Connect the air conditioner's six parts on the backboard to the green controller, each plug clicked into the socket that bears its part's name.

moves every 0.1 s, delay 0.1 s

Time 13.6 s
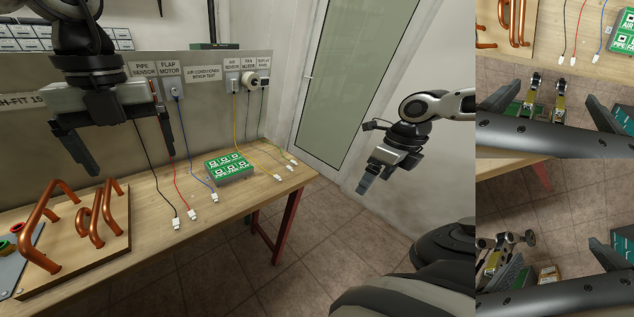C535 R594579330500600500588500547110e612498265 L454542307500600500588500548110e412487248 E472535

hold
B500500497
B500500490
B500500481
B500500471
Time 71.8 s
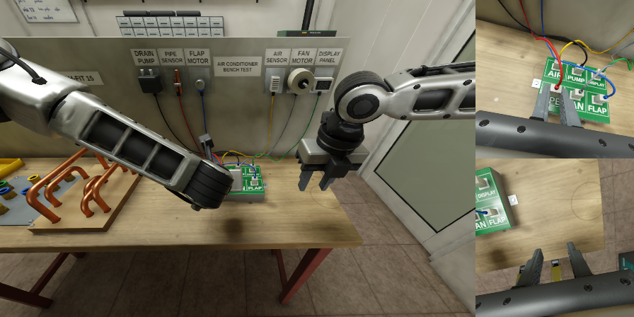C538 R544572315500600509600500503041e607504278 L487583333498567574600500502017e427508297 E498538

L500502503
hold
hold
L499503499501501501500
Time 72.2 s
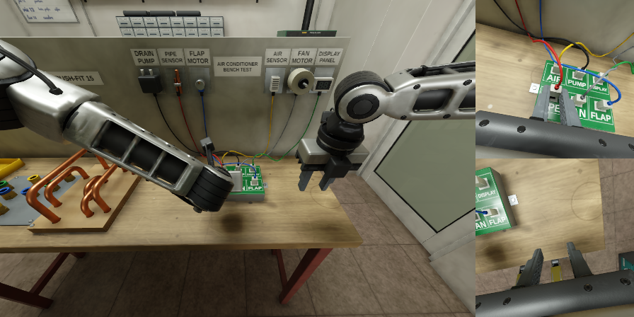C538 R544572315500600509600500503041e607504278 L487585336498565576600500502017e428510298 E498538

L499507499502501501500
L500509499
L500509500499500500500
L500511500
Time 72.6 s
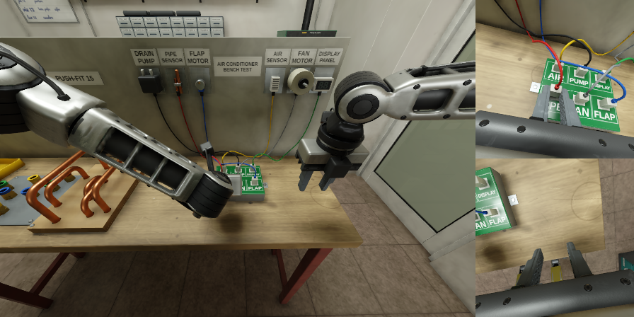C538 R544572315500600509600500503041e607504278 L487587335499563578600500501017e428512298 E498538

L500515501497500500500
L500519502495500500500
L499522503494501500500
L499522503494501500500
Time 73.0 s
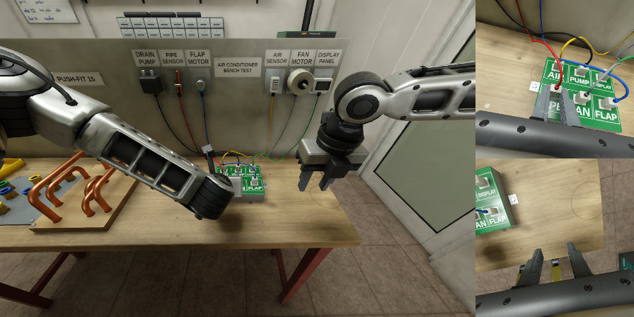C538 R544572315500600509600500503041e607505279 L487588336498563578600500502017e429513300 E498538

hold
L499513501497500500500
L499506500499500500500
L499501499e502496499
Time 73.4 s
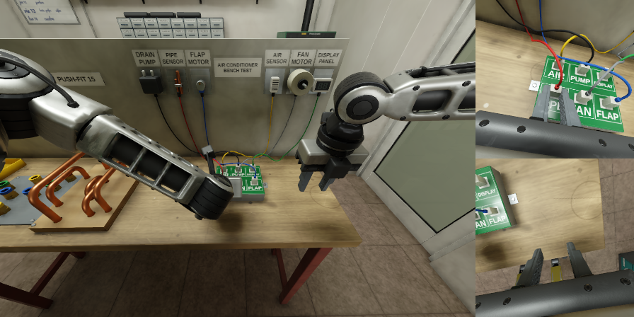C538 R544572315500600509600500503041e607505279 L487589336499563577600500501017e429514300 E498538

L500499499500500500500
L500498499
hold
hold
L500498499500500500515
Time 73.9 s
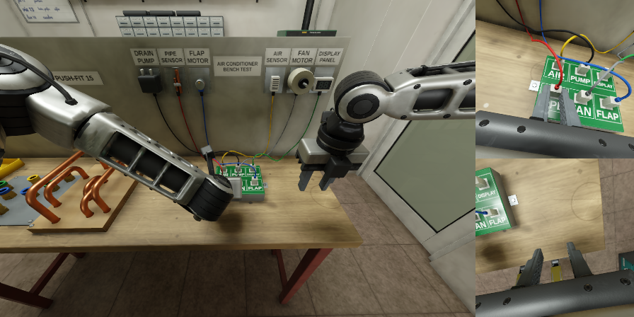C538 R544572315500600509600500503041e607504278 L487589335499563577600500501017e429512299 E498538

hold
hold
hold
L500495494
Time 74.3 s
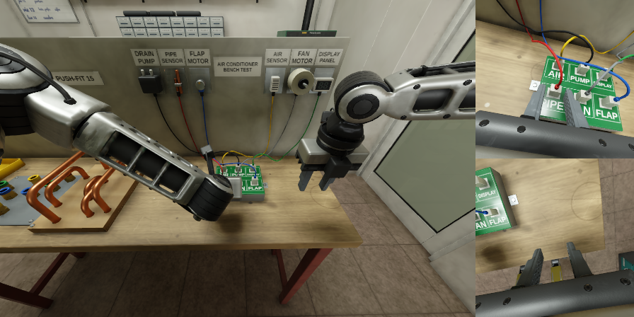C538 R544572315500600509600500503041e607504278 L487588335499563577600500501032e429512299 E498538

L500485483499500500500
L498479476494500500503
L496479476487500500500
L490483479483500500500
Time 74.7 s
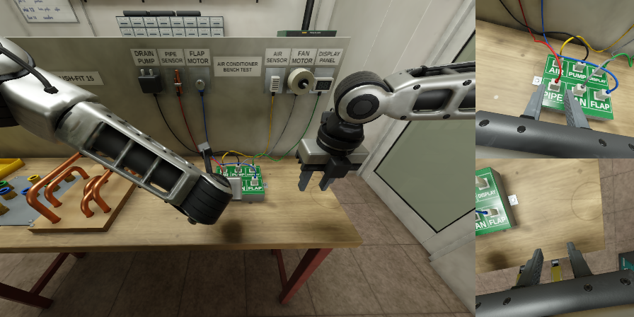C538 R544572315500600509600500503041e607504278 L487584330499565576600500501032e427508297 E498538

L483487483482500500500
L477491486481500500500
L474494489481500500500
L472496491482500500503
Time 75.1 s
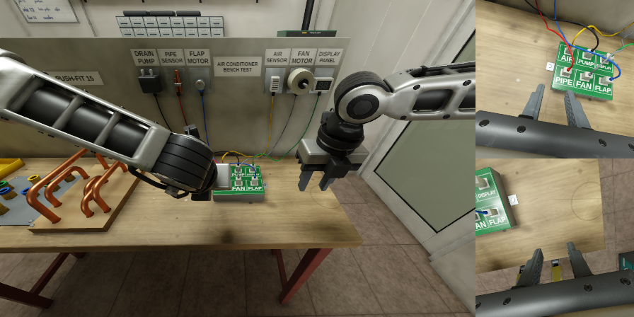C538 R544572315500600509600500503041e607504278 L480577321499584555600500501035e415501290 E498538

L472496491482500500500
L472496491481500500500
L472496491481500500500
L472496491483500500500
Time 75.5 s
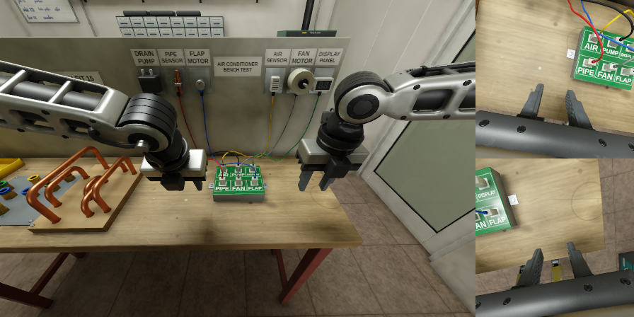C538 R544572315500600509600500503041e607504278 L468575317500596529600500501038e401503282 E498538

L472496490487500500500
L479497492491499500503
L490498497
L498500500499500501500
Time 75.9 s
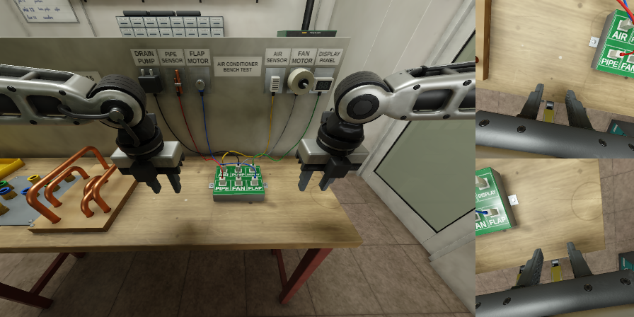C538 R544572315500600509600500503041e607504278 L457573313501600509600499501039e393506276 E498538

hold
L500500500
hold
hold
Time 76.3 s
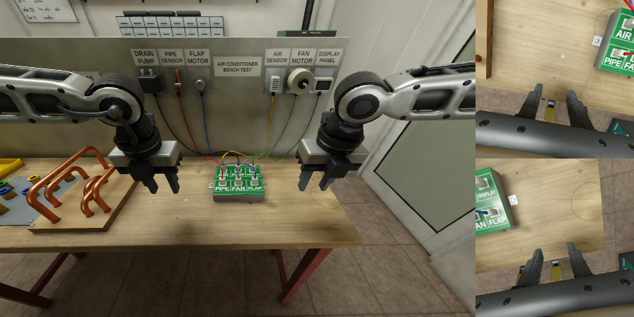C538 R544572315500600509600500503041e607504278 L456573313500600508600500501041e393506276 E498538

hold
hold
hold
hold
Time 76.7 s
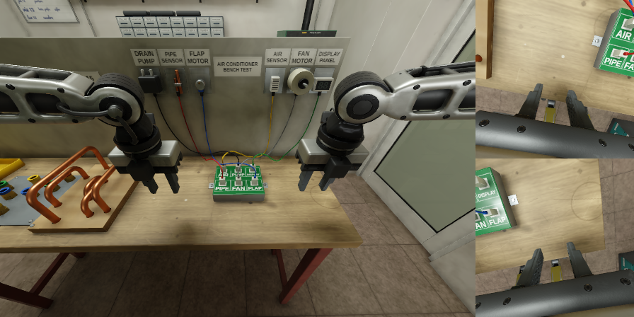C538 R544572315500600509600500503041e607504278 L456573313500600509600500501041e393506276 E498538

hold
hold
hold
hold
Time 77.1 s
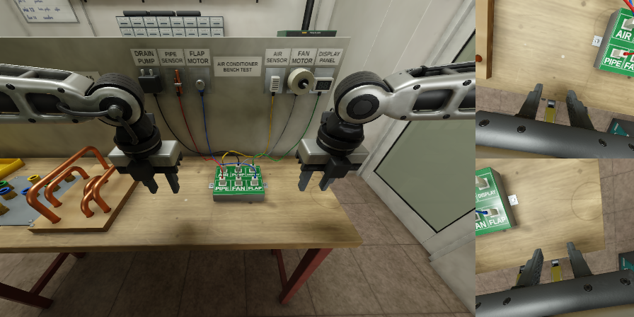C538 R544572315500600509600500503041e607504278 L456573313500600509600500501041e393506276 E498538

done
